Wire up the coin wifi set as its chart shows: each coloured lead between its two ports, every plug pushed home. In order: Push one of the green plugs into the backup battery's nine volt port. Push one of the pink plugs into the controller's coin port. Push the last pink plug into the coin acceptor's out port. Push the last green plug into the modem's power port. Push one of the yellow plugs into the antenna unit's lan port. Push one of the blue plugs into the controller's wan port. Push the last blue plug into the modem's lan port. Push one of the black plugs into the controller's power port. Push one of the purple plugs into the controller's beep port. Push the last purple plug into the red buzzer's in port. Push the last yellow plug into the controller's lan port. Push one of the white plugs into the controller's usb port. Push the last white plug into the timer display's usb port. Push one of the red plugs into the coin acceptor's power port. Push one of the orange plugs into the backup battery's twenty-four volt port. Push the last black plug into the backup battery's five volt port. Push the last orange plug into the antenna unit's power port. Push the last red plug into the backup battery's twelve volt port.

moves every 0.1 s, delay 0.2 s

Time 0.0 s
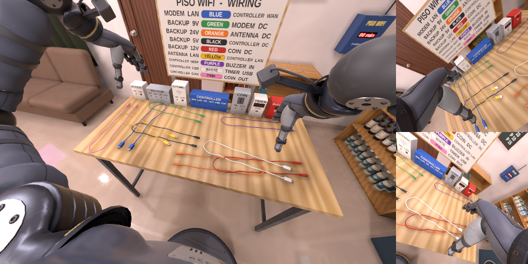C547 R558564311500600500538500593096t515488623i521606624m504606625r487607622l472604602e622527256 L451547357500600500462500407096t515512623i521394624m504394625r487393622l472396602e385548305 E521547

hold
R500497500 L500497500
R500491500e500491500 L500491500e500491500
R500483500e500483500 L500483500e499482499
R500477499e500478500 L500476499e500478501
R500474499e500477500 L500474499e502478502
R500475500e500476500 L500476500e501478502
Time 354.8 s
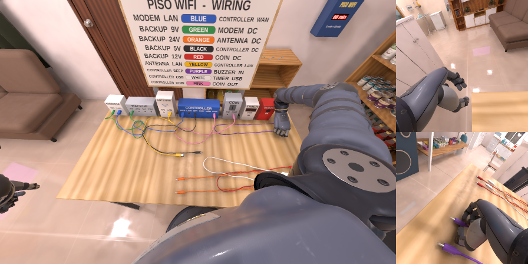C554 R625657362517598503501503400011t517529607i517566608m506543574r490540566l479539559e603564324 L366613277489593534595500532022t514472624i523435625m507434625r490460566l478461559e369551196 E474554

R501503500t501504500i501496500
Rt501505500i501495500
hold
Rt500502500i500495500
hold
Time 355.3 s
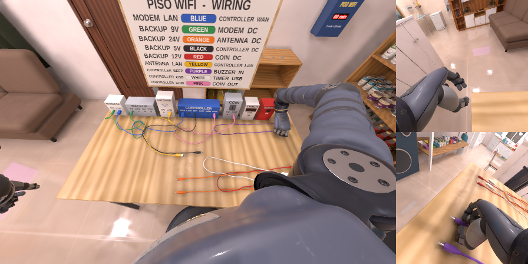C554 R624657361517599504501504400004t518533607i518562607m506543574r490540566l479539559e603564324 L366613277489593534595500532022t514472624i523435625m507434625r490460566l478461559e369551196 E474554

Rt500501500i500495501
Rt500502500i500498501
Rt500499499i500499499
Rt501502498i501497498m500500499r500500499l500500499
Rt501505496i501494496m500500497r500500497l500500497
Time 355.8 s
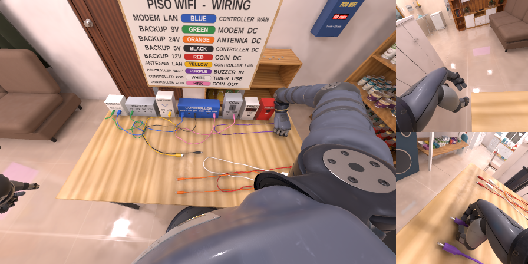C554 R625657361517598504501503400001t518534607i518558608m506543574r490540566l479539559e603564324 L366613277489593534595500532022t514472624i523435625m507434625r490460566l478461559e369551196 E474554

Rt501507497
Rt500507497i501493497m500500497r500500497l501500497
Rm500500497r500500497l501501498
Rm500500497l501501498
Rm500500497r500500497l500500498
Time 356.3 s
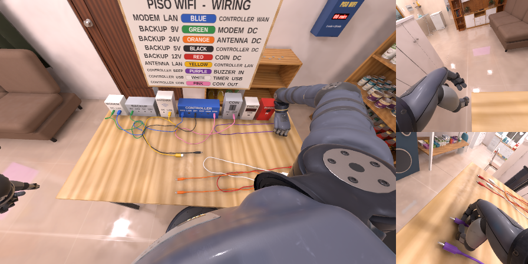C554 R624657362517598504501504400000t518535605i519556607m506543570r490540562l479540556e603563324 L366613277489593534595500532022t514472624i523435625m507434625r490460566l478461559e369551196 E474554

Rt501508496i502492496m500500497l500500498
R501499500t501510495i502490494m500500497r500501497l500500498
R500494500m500500497l500501498
R499484501t502511495i502489494m500501498
R496474501497500500500t501511495r499501499l500501499
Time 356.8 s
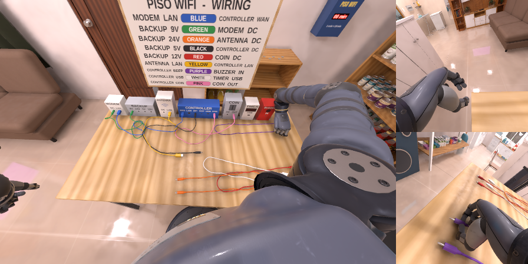C554 R624657361517598504501503400000t518535605i519556607m507543565r490541558l479540553e603563323 L366612277489593534595500532022t514472624i523435625m507434625r490460566l478461559e368551196 E474554

R490466500499497500500
R484462499500494499500m500501499r500501499l500501499
R475467499501491499500
R467475499501488500500
R460487499502485500500t502511495r499501499
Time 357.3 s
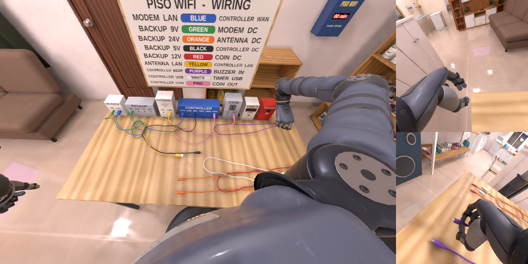C554 R619641362518598503507502400000t517535606i519556607m506545563r490542556l478542551e609555320 L366612277489593534595500532022t514472624i523435625m507434625r490460566l478461559e368551196 E474554

R454495498503483500500
R452499498503483500500
R452500497502483501500
R452501497502482501500
R452501498503482501500
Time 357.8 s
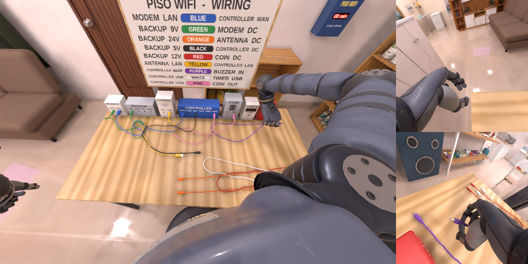C554 R594636361515598513539507408000t517535606i519556607m506545563r490543556l478542551e609551319 L366612277489593534595500532022t514472624i523435625m507434625r490460566l478461559e368551196 E474554

R451500498503482502500
R451500497503483502500e482496516
R452500497503483502500
R453500498503482502500
R453500498503482502500
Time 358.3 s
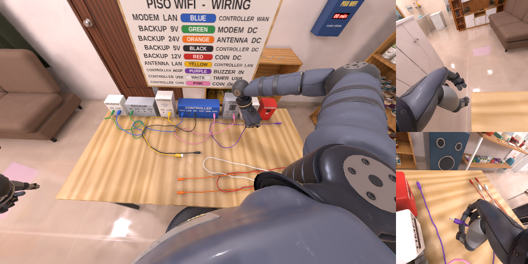C554 R568636361507597523566513426000t517535606i519556607m506545563r490543556l478542551e600550327 L366612277489594534595500532022t514472624i523435625m507434625r490460566l478461559e368551195 E474554

R452500498503482503500
R452500498503482503500
R452500498503483503500
R452500498502483503500e469498515
R452500498502482503500e467497513
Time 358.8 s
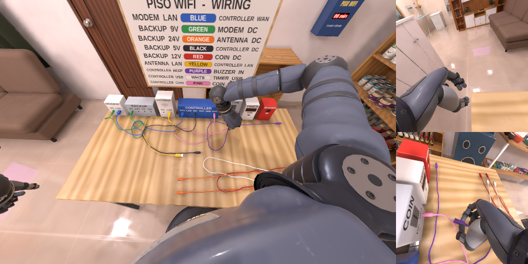C554 R544636360496596528584519449000t517535606i519556607m506545563r490543556l478542551e590551333 L366612277489593534595500532022t514472624i523435625m507434625r490460566l478461559e368551195 E474554

R453500498502482503500
R453501498502483504500
R457501500502484504500
R462502504502486503500
R474505510501490502500
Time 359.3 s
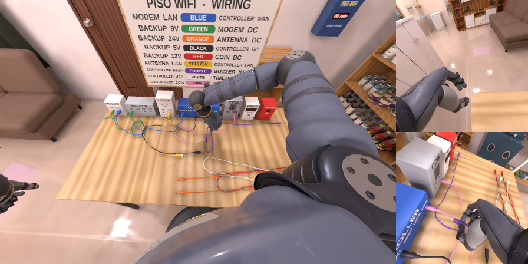C554 R518636360481594528594525479000t517535606i519556607m506545563r490543556l478542551e573550340 L366612277489593534595500532022t514472624i523435625m507434625r490460566l478461559e368551195 E474554

R486507515501494502500
R495506515
R499505511500499500500
R501503506
hold
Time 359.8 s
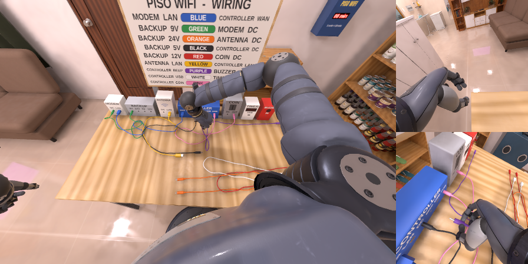C554 R508639366475593527596528492000t517535606i519556607m506545563r490543556l478542551e564552342 L366612277489593534595500532022t514472624i523435625m507434625r490460566l478461559e368551195 E474554

hold
R500499500
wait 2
R500500500
hold
R500500501t503511495i502489493
R500502507499502501500
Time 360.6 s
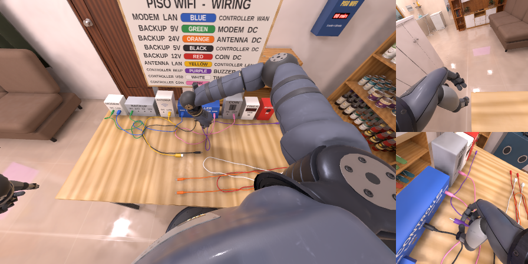C554 R509640367475593527596528492000t517535606i519556607m506545563r490543556l478542551e564553342 L366612277489593534595500532022t514472624i523435625m507434625r490460566l478461559e368551195 E474554

R500505513497504501500
R500508517496505501500
R500512519496506501500
R500515516497505501500
R500515513498503501500
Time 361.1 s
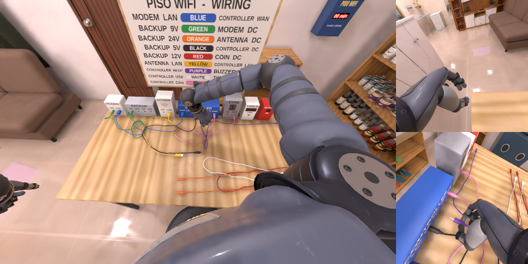C554 R509641372475594525595529487000t519535606i519556607m506545563r490543556l478542551e562554342 L366612277489593534595500532022t514472624i523435625m507434625r490460566l478461559e368551195 E474554

R500509510
R501503509
R501500507500500500500
R500500506
R500500505
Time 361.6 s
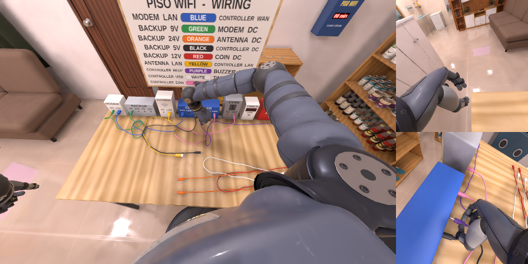C554 R509647378475594523594529481000t519535606i519556607m506545563r490543556l478542551e559558342 L366612277489593534595500532022t514472624i523435625m507434625r490460566l478461559e368551195 E474554

R501500504
R501500502
hold
hold
hold
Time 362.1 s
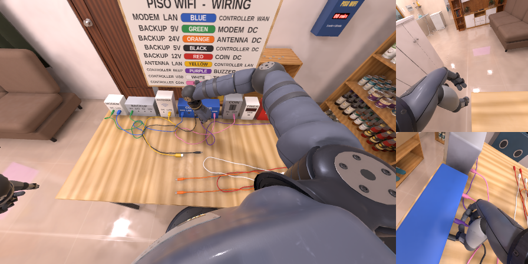C554 R509647380475594522594529481000t518535606i519556607m506545563r490543556l478542551e558559342 L366612277489593534595500532022t514472624i523435625m507434625r490460566l478461559e369551196 E474554

hold
hold
Rt503516492i504485489r500501500
Rt503518490i504483487
R500500502t503519490i504482487
R500499505
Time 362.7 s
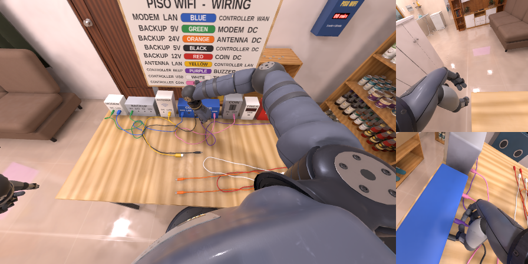C554 R509647380475594522594529481000t518536606i519556607m506545563r490543556l478542551e558559342 L366612277489593534595500532022t514472624i523435625m507434625r490460566l478461559e368551195 E474554

R500499507
R500499508
R500500508
R500499509
R500499511
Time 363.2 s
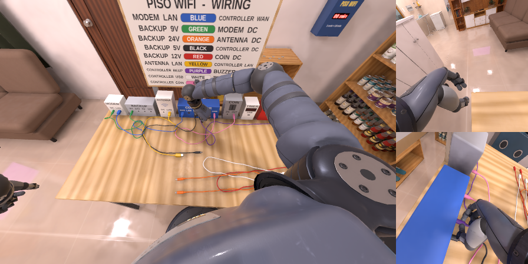C554 R509647382476594522594529481000t517537606i519556607m506545563r490543556l478542551e557559343 L366612277489593534595500532022t514472624i523435625m507434625r490460566l478461559e368551196 E474554

R500500512
R500500513
R500499512t504518489i504481488
hold
R499499508
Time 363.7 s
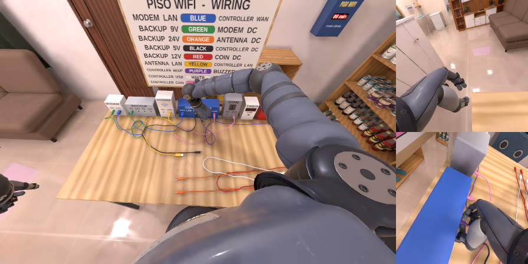C554 R509647385476594522594529481000t515537605i519557608m506545563r490543556l478542551e556559343 L366612277489593534595500532022t514472624i523435625m507434625r490460566l478461559e368551196 E474554

hold
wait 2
Re499505500
Re504515498
Re507523496
Re507523495
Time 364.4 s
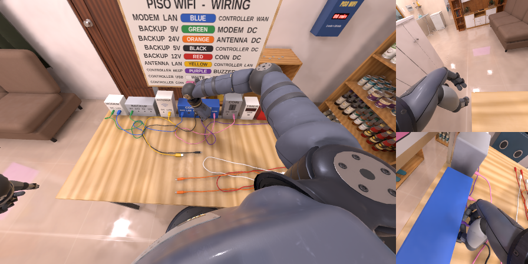C554 R509647385476594522594529481000t514537605i518557608m506545563r490543556l478542551e557560343 L366612277489593534595500532022t514472624i523435625m507434625r490460566l478461559e368551196 E474554

Re504522495
Re503523494
Re501523494
Re500523493
Re498522493
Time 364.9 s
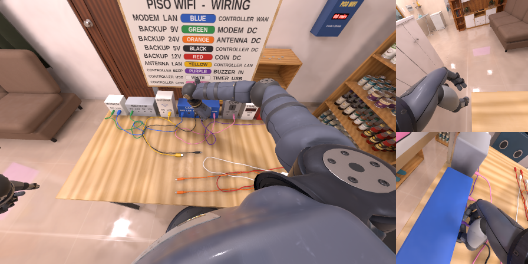C554 R509647385476594522594529481000t514537605i518557608m506545563r490543556l478542551e561575339 L366612277489593534595500532022t514472624i523435625m507434625r490460566l478461559e368551196 E474554

Re497522492
Re496522491
Rt506515491i504483489e495521491
R499500505t502507497i501492496
R499500502t500499500i500500501
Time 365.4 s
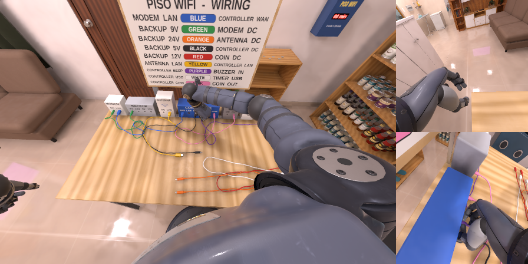C554 R509647385476594522594529481000t514537605i518557608m506545563r490543556l478542551e561584336 L366612277489593534595500532022t514472624i523435625m507434625r490460566l478461559e368551196 E474554

R498500501t500498500i500501500
R498500501t500496501i500502499
R498497500t500496501i500503499
R499492499t501493500i499507499m500499504r500498504l500498503
R504484497500498499500t502495500i499507499m500499506r500499503l500499503e509487505
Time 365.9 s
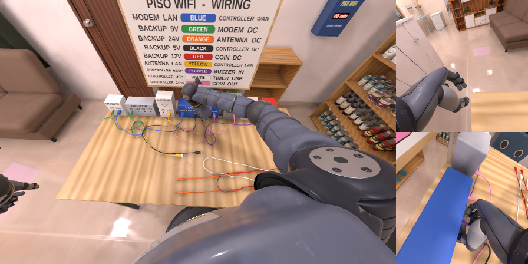C554 R509647384476594523594529481002t514535606i518560609m506545563r490543556l478542551e561588333 L366612277489593534595500532022t514472624i523435625m507434625r490460566l478461559e368551195 E474554

R511477496500495499500t503497500i500504499m500500506r500498507l501498505e517482506
R521476495499491499500i500501500m500500506r500500504l500499503e527483503
R531480493499487498500i500499500m500500505r500500504l500500503
R538488492499484497500m500499504r500500502l500500503
R541495492499483497500i500499500r500500502l501500502
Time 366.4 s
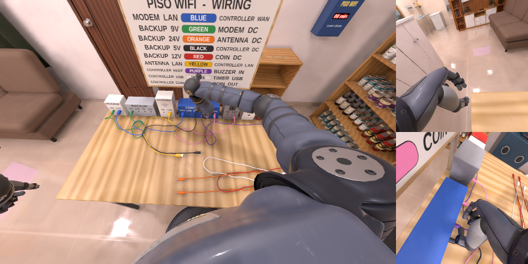C554 R513638382475595520595528488012t516529606i518567607m506544570r490541562l478540556e568582335 L366612277489593534595500532022t514472624i523435625m507434625r490460566l478461559e369551195 E474554

R543499491499482497500r500500502
R543500491499481497500l501500501
R543500491500481497500r500499501
R543500491500482497500l500499501
R544500491500482497500
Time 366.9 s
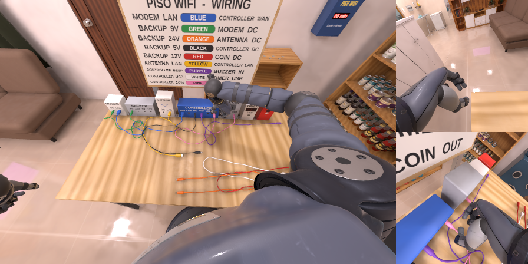C554 R535635377475596511596523518011t517529606i517566608m507543574r490541565l479540559e591575328 L366612277489593534595500532022t514472624i523435625m507434625r490460566l478461559e368551195 E474554

R543500491500482497500
R543500491501482497500
R543499491501481497500
R543500490501481497500
R543499491502482497500
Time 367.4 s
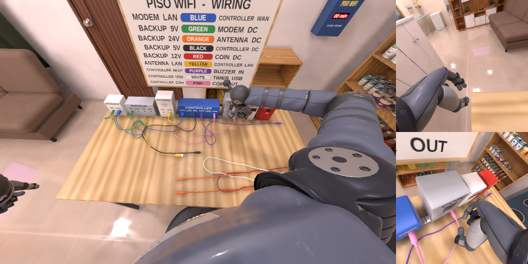C554 R557635372478597504585517549011t517529606i517566608m507543574r490540566l478539559e612565315 L366612277489593534595500532022t514472624i523435625m507434625r490460566l478461559e368551195 E474554

R543500491502482497500
R543500491502482497500
R543499491502482498500
R543499491502482498500
R543500492502482498500
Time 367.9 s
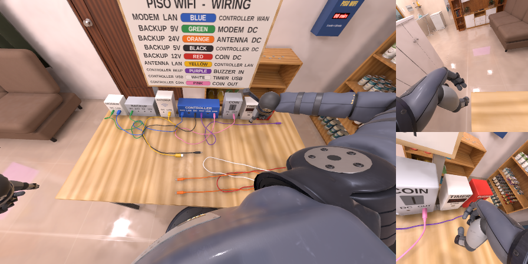C554 R580635367483599500564511576011t517529606i517566608m507543574r490540566l478539559e625550297 L366612277489593534595500532022t514472624i523435625m507434625r490460566l478461559e368551195 E474554

R543500494502481498500
R543500498502481499500
R542500501503482499500
R536500504503485499500
R528501505502489499500
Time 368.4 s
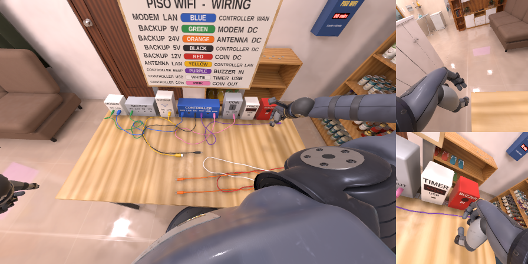C554 R606635363487599498532506595011t517529606i517566608m507543574r490540566l478539559e629535283 L366612277489593534595500532022t514472624i523435625m507434625r490460566l478461559e368551195 E474554

R522502506501490499500
R521503506502491499500e492490516
R520503506503493499500
R515505504502495500500
R511508502500495500500e488494523
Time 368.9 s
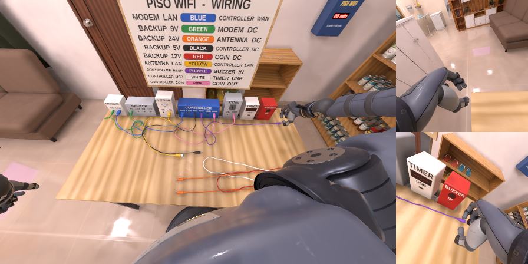C554 R619636365489599499514503599011t517529606i517566608m507543574r490540566l478539559e627530287 L366612277489593534595500532022t514472624i523435625m507434625r490460566l478461559e368551195 E474554

R509509500500495500500e493501515
R510509500500495500500e497506509
R512509500501496500500e498508508
R512511499501495500500e499510507
R511513499501495499500
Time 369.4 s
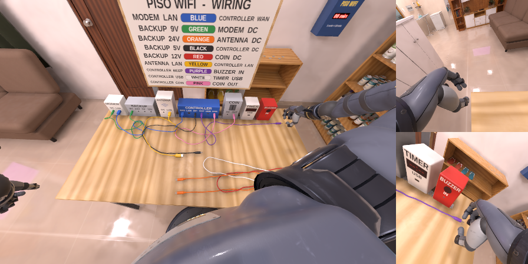C554 R625640366490599500504501600011t517529606i517566608m507543574r490540566l478539559e622528297 L366612277489594534595500532022t514472624i523435625m507434625r490460566l478461559e368551195 E474554

R508509499
R503503500500499500500
hold
hold
hold
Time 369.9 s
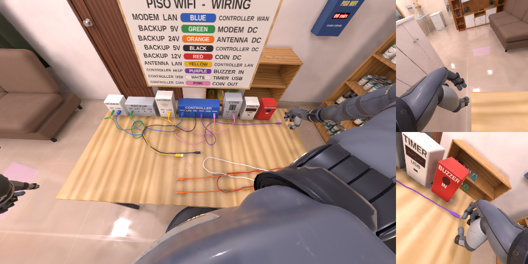C554 R630645366490599500498500600011t517529606i517566608m507543574r490540566l478539559e622533299 L366612277489593534595500532022t514472624i523435625m507434625r490460566l478461559e368551195 E474554

hold
R497506507
R492512514500500499500
R488517519
R487519522500501498500
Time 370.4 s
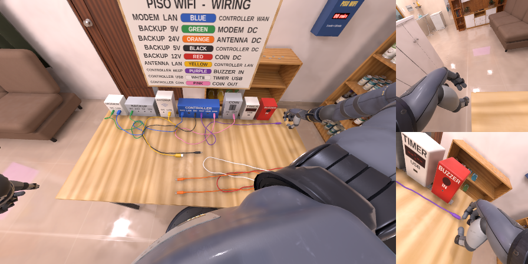C554 R629646368490600500497500600011t517529606i517566608m507543574r490540566l478539559e622534300 L366612277489593534595500532022t514472624i523435625m507434625r490460566l478461559e368551196 E474554

R491519516
R496517508
R499514503
R500511501e501511502
hold
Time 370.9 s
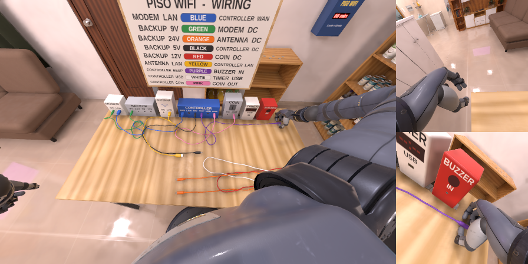C554 R624656375492600499498500600011t517529606i517566608m507543574r490540566l478539559e622545303 L366612277489594534595500532022t514472624i523435625m507434625r490460566l478461559e368551195 E474554

hold
Rt501499501i500500501
hold
Rt501503501i500497501
R498502499t500504501i500496501
R496503499i500495500
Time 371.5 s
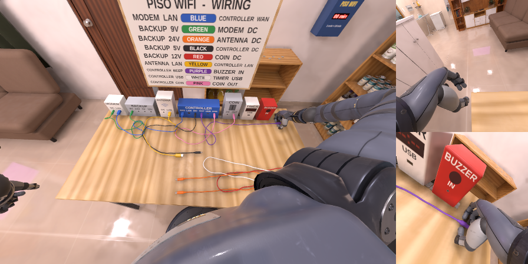C554 R624657376492600500498500600010t517529606i518565607m507543574r490540566l478539559e622548304 L366612277489593534595500532022t514472624i523435625m507434625r490460566l478461559e368551196 E474554

Rt500503500i500495500
R498503498i501495500
Rt501502500
Rt501503501i500496501
Rt501500500i500499500
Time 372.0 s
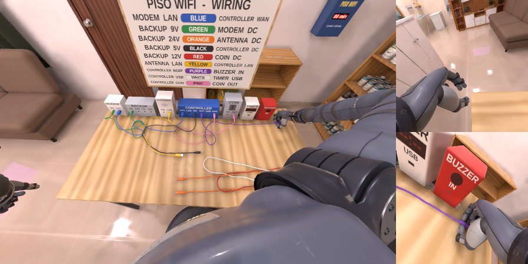C554 R624657376492600500498500600003t517533606i518559607m507543574r490540566l478539559e622548303 L366612277489593534595500532022t514472624i523435625m507434625r490460566l478461559e369551196 E474554

Rt501503498i500497498m500500498r500500498l501501498
Rt501506496i501494496m500500497r500500497
Rt501506497m500500497r500500497l501500497
Rt501506498i501493498m500500497r500500497l501500498
Rm500500497r500500497l500500498
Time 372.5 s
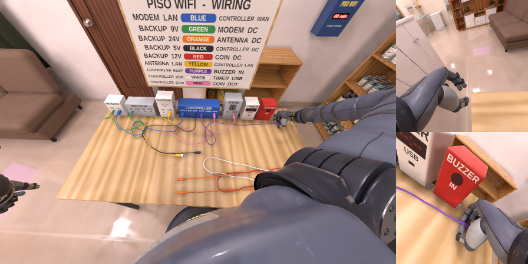C554 R623657376492600500498500600000t517535605i519557606m507543571r490540564l479540558e622548303 L366612277489593534595500532022t514472624i523435625m507434625r490460566l478461559e368551195 E474554

Rt501506498m500500497r500500497l500500498
Rm500500497r500500497l500500498
Rt501508496i502492496m500500497r500501497l500501498
R499499498t501510495i502490495m500500497l500501498
R499494498m500500497r500501498l500501498
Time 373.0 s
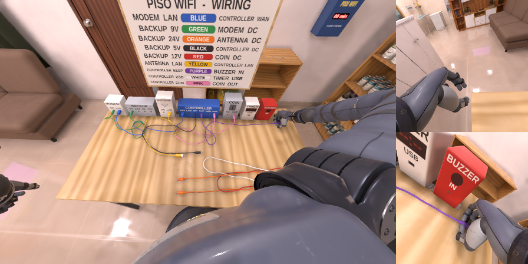C554 R624657376492600500498499600000t517535605i519556607m507543567r490540560l479540554e622548303 L366612277489593534595500532022t514472624i523435625m507434625r490460566l478461559e368551196 E474554

R498485498t501511495i501489495m500501498r500501498l500501498
R498479495500501500500
R499483493500502500500
R499491492500503500500t502511495m500501499r499502499
R499496493
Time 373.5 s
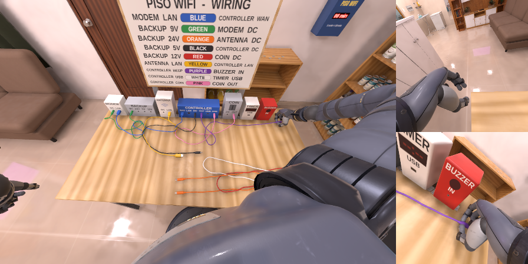C554 R623652375492600500499500600000t517535606i519556608m507544563r490542556l478541551e622542302 L366612277489594534595500532022t514472624i523435625m507434625r490460566l478461559e368551195 E474554

R499497494500502500500
R500496494500502500500
R497496493500502500500
R498495492499502500500
R498495493499502500500
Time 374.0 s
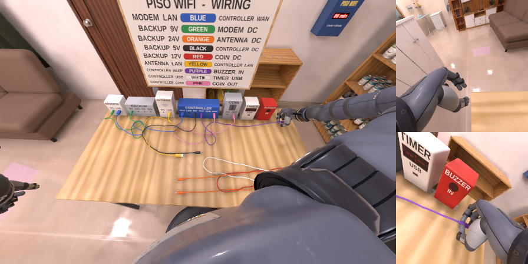C554 R622649371492600501503499600000t517535606i519555608m507545562r489543556l478542551e624539297 L366612277489594534595500532022t514472624i523435625m507434625r490460566l478461559e368551195 E474554

R500495493500502499500e509504481
R497497492500502500500e511510478
R495498488500503501500e511510476
R494499485500504501500
R494499484500505500500
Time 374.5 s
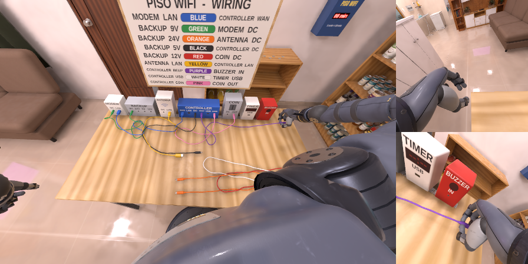C554 R622646367493600500507500600000t517535606i519555608m507545562r489543556l478542551e628540290 L366612277489594534595500532022t514472624i523435625m507434625r490460566l478461559e368551195 E474554

R495499483500505500500
R496499483500505500500
R496503482500506500500
R494509480500507500500
R495516482500506500500
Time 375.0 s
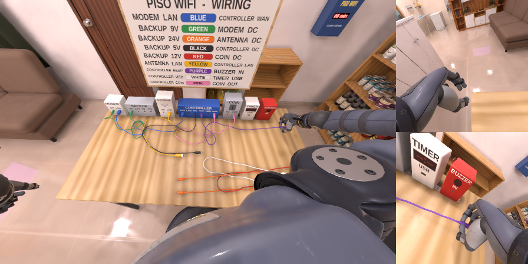C554 R619646359492600501515500599000t517535606i519555608m507545562r489543556l478542551e632543278 L366612277489594534595500532022t514472624i523435625m507434625r490460566l478461559e368551195 E474554

R497521490
R499522497
R499517500
R500510500
R500504500
